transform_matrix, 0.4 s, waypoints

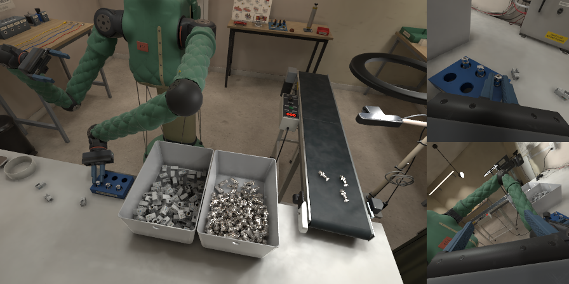R 527 -213 391, -1 100 -7, 92 -2 -39, 110. L 762 -9 49, 83 38 -40, 41 -91 -2, 17. Base. Camera 1195 532 822, -70 -13 -70, -22 97 5
right matrix: 0.386 0.922 -0.009 0.527 0.068 -0.019 0.998 -0.213 0.920 -0.386 -0.070 0.391; gripper: 0.110
left matrix: 0.378 0.409 0.830 0.762 0.145 -0.912 0.383 -0.009 0.914 -0.025 -0.404 0.049; gripper: 0.017
base: 0.000 0.000 0.000

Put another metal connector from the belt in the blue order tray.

right matrix: 0.385 0.923 -0.009 0.527 0.069 -0.019 0.997 -0.214 0.920 -0.385 -0.071 0.390
left matrix: 0.385 0.400 0.832 0.760 0.146 -0.916 0.374 -0.009 0.911 -0.023 -0.411 0.051; gripper: 0.032
base: 0.000 0.000 0.001
